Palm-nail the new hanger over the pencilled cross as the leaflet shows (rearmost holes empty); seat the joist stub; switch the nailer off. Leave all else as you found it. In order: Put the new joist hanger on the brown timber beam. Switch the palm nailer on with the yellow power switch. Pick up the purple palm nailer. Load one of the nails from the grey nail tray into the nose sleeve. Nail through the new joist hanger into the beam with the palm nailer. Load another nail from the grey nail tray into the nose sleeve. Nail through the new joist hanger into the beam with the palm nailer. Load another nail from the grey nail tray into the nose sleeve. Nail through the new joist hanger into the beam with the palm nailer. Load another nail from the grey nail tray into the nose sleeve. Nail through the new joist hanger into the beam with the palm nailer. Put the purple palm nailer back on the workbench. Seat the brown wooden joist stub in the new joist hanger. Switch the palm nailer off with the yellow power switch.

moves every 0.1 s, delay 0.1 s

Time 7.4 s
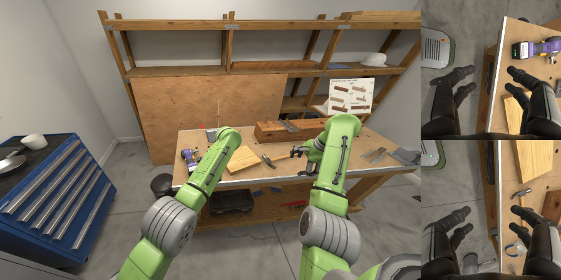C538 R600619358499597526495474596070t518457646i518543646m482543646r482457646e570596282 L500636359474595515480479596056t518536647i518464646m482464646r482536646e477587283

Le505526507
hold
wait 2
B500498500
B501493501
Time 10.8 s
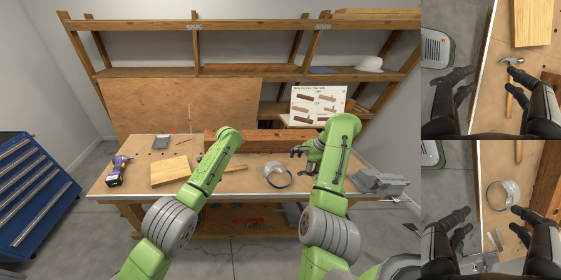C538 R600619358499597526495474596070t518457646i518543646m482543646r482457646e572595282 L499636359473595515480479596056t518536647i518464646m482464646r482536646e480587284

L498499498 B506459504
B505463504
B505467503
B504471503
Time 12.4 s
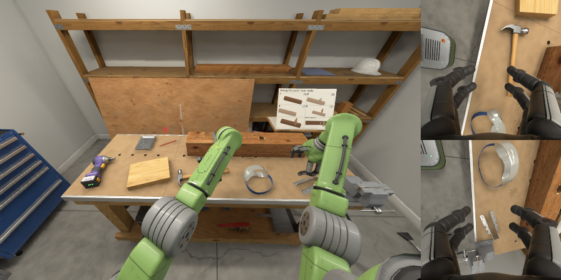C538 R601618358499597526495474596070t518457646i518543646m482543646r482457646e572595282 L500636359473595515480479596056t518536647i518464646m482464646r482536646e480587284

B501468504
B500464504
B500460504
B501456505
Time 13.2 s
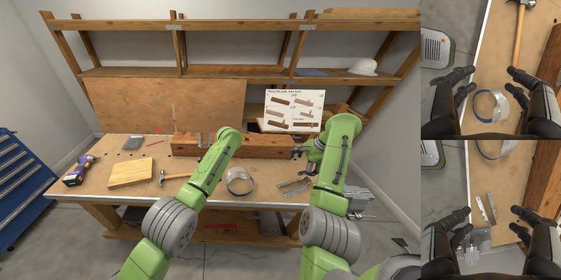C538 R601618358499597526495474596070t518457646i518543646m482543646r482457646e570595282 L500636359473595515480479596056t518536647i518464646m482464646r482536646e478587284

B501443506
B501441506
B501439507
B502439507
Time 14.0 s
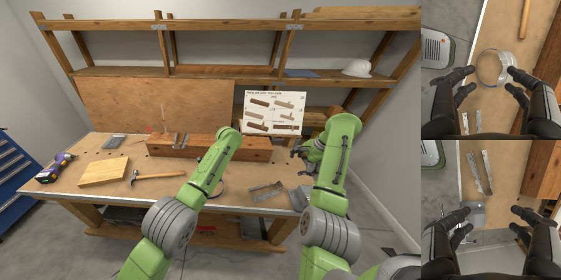C538 R601619358499597526495474596070t518457646i518543646m482543646r482457646e570595282 L500636359473595515480479596056t518536647i518464646m482464646r482536646e478587283

B501439506
B501440506
B501441507
B502443506
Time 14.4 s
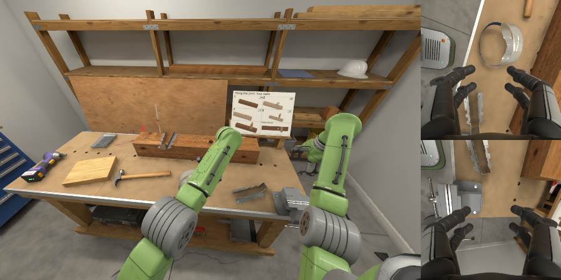C538 R600619358499597526495474596070t518457646i518543646m482543646r482457646e569595282 L500636359473595515480479596056t518536647i518464646m482464646r482536646e477587283

B501446506
B501448506
B501451506
B501454505
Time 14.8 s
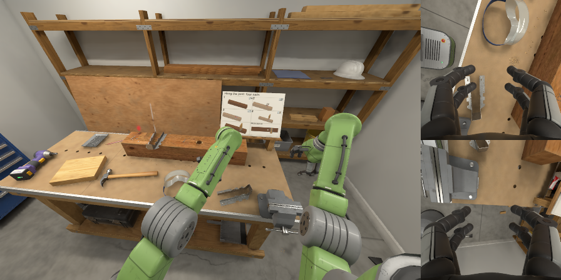C538 R600619358499597526495474596070t518457646i518543646m482543646r482457646e572595282 L499636359473595515480479596056t518536647i518464646m482464646r482536646e480587283

B501457504
B501461504
B501465504
B501469503
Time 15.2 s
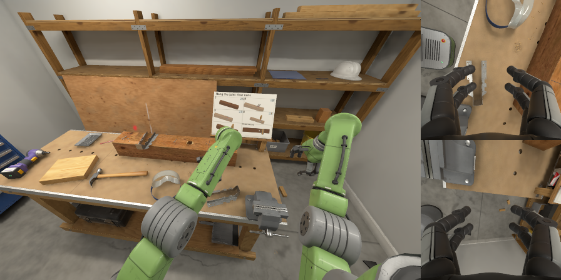C538 R600619358499597526495474596070t518457646i518543646m482543646r482457646e569595282 L499636359473595515480479596056t518536647i518464646m482464646r482536646e477587283

B500473503
B500477502
B500482502
B500487501
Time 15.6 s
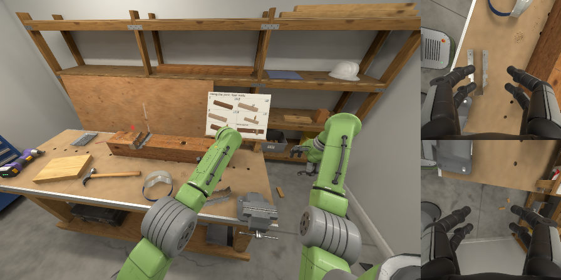C538 R600619358499597526495474596070t518457646i518543646m482543646r482457646e570595282 L499636359473595515480479596056t518536647i518464646m482464646r482536646e478587283

B500491501
hold
hold
hold
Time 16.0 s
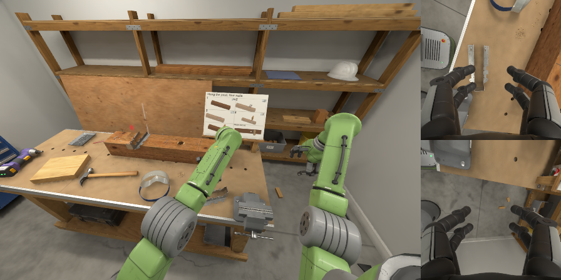C538 R600619358499597526495474596070t518457646i518543646m482543646r482457646e569595282 L499636359473595515480479596056t518536647i518464646m482464646r482536646e477587283

hold
hold
hold
hold
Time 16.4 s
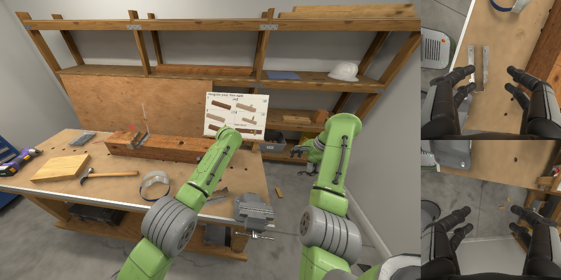C538 R601618358499597526495474596070t518457646i518543646m482543646r482457646e570595282 L500636359473595515480479596056t518536647i518464646m482464646r482536646e478587283

hold
hold
hold
L501508497498500500500
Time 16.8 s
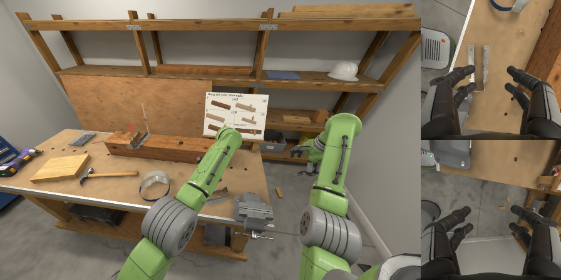C538 R600619358499597526495474596070t518457646i518543646m482543646r482457646e569595282 L500636359473595515480479596056t518536647i518464646m482464646r482536646e477587283

Re501499501 L504518496495501500500e504511508
L506527496493501499500
L507532496492501499500
L507534495491501499500
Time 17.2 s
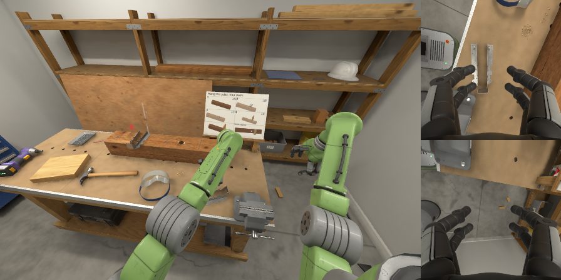C538 R601618358499597526495474596070t518457646i518543646m482543646r482457646e570594282 L501641358473596511481484597056t518536647i518464646m482464646r482536646e479589286

L507534494491501499500
L505528495493501499500
L504520496496501499500
L501509497
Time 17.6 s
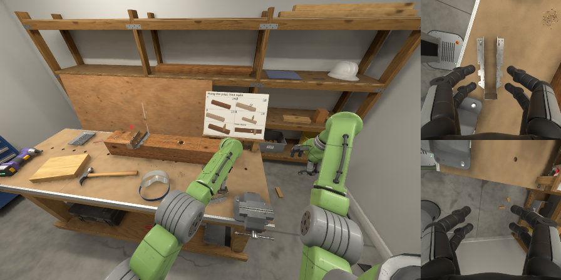C538 R600618358499597526495474596070t518457646i518543646m482543646r482457646e570594282 L505656356474597497482498598056t518536647i518464646m482464646r482536646e482591291

L500502498
hold
hold
hold
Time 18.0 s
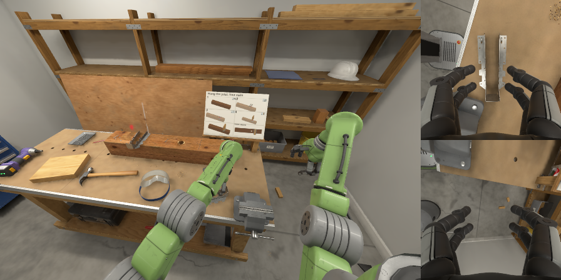C538 R600617358499597526495474596070t518457646i518543646m482543646r482457646e570594282 L506659356475597496482499598056t518536647i518464646m482464646r482536646e482592292

Rt500504494i500494493m500494493r500506493 L499513501499499500500t500499500i500501500m500501500r500499500
Rt500509489i500489485m500489485r500511485 L500526502499498500500
Rt500511487i500489487m500489487r500511487 L500532503500498500500
Rt500509491i500490492m500490492r500510492 L500531502
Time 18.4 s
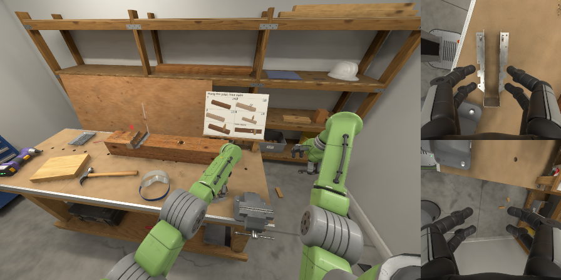C538 R600618358499597526495474596053t518465637i518533635m482533635r482467635e570594282 L506666357474596494480501598055t518535647i518465647m482465647r482535647e483594293

Ri500490498m500490498r500510498 L500526500
Ri500489499m500489499r500510499 L499520499t500497500i500503500m500503500r500497500
Rt500503499i500488500m500488500r500512500 L499513499t500491500i500508500m500508500r500492500
Rt500506500i500495500m500495500r500505500 L499510499t500494500i500505500m500505500r500495500
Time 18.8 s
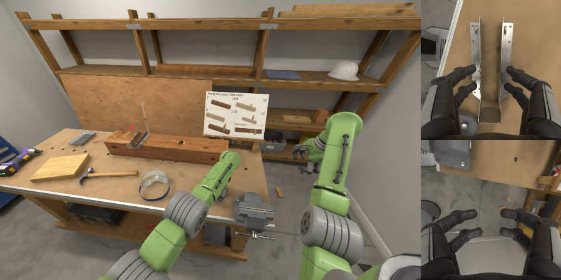C538 R600618358499597526495474596034t518471631i518521631m482521631r482478631e570594282 L506677357474596494480501598051t518533647i518466647m482466647r482534647e484599295

Rt500510500i500495500m500495500r500505500 Lt500494499i500508499m500508499r500492499
Rt500511500i500497500m500497500r500504500 Lt500498500i500502500m500502500r500498500
Rt500500499i500495498m500495498r500505498 Lt500495500i500505500m500505500r500495500
Rt500499500i500498500m500498500r500502500 Lt500496499i500506499m500506499r500494499
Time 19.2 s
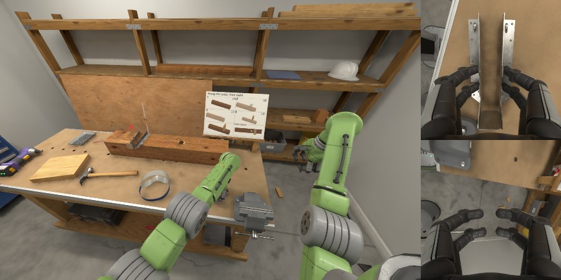C538 R600618358499597526495474596016t518483631i518515631m482515631r482485631e570594282 L506679358475597495480500598040t518527647i518472647m482472646r482528646e484600295

Rt500504500 Lt500489496i500516495m500516495r500484495
Rt500505498i500495498m500495498r500505498 Lt500483494i500525491m500524491r500476491
Rt500503500i500501500m500501500r500499500 Li500525491m500524491r500476491
Rt500502500i500501500m500501500r500499500
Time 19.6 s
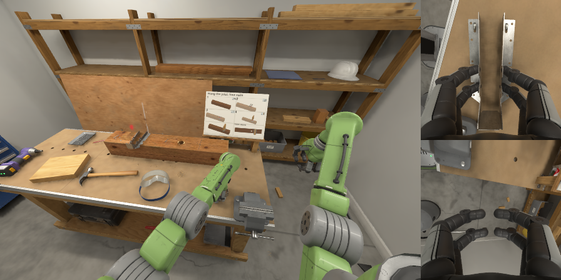C538 R600618358499597526495474596011t518485630i518511630m482511630r482488630e570594282 L506679358475597495480500598036t518525646i518474646m482474646r482526646e484601295

Rt500501501 Lr500477492
Ri500501501m500501501 Lm500523492
hold
L499493498e500501500
L499484498e499502499
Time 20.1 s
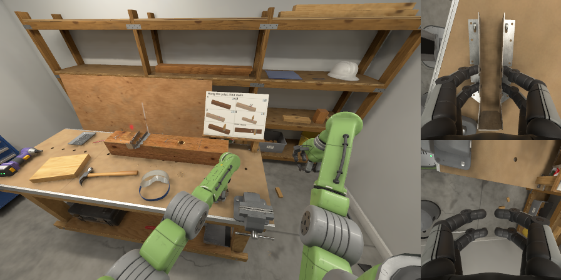C538 R600618358499597526495474596012t518486631i518514631m482514631r482487630e570594282 L506679358475597495480500598036t518525646i518474646m482474646r482526646e484601295

Re502504504 L498467498e498501497
L498452498
L498444499500499500500
L498444499500496500500
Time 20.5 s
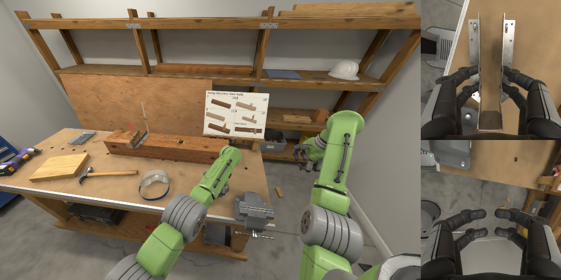C538 R600616358499597526495474596012t518486631i518514631m482514631r482487630e570594282 L506665357475597495480500598036t518525646i518474646m482474646r482526646e483599293

L497457502502490500500
L496472504504485500500
L495485505504482500500
R499499499 L495492506505481499500
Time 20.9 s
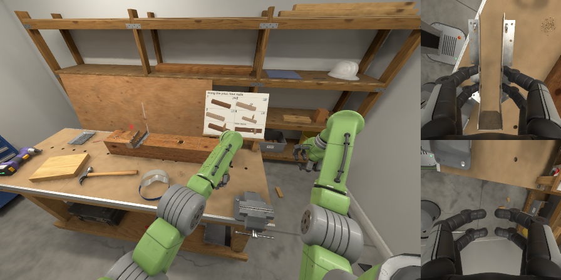C538 R600616358499597526495474596012t518486631i518514631m482514631r482487630e570594282 L506648358476597496471497596036t518525646i518474646m482474646r482526646e482588294

L496494506505481499500
L496494505505481499500
R499499498 L496494505506481499500
L495495505506482499500
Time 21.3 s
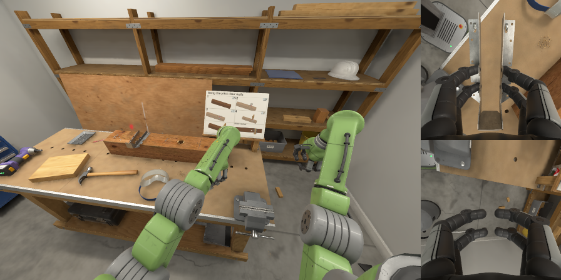C538 R601616358499597526495474596012t518486631i518514631m482514631r482487630e570594282 L504645362478598496443490581036t518525646i518474646m482474646r482526646e481585295

L495495505506482499500
R499499499 L496495505506481499500
L496495505506481499500
L496495505505482499500
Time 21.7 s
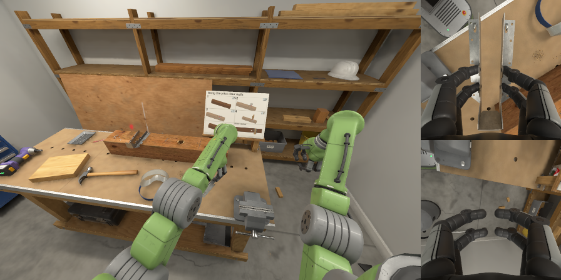C538 R601616358499597526495474596012t518486631i518514631m482514631r482487630e570594282 L503643365480598499423485562036t518525646i518474646m482474646r482526646e480585296

L496494505505482499500
R499499498 L495494505506481499500
L495494505506481499500
L495495505505482499500
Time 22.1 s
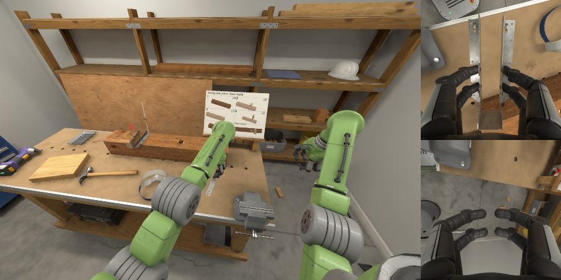C538 R601616358499597526495474596012t518486631i518514631m482514631r482487630e570594282 L502641367481598501410483540036t518525646i518474646m482474646r482526646e479584296

R499499499 L496495505505482498500
L496495505505481497500
L496495505504481497500
L495494505504481497500
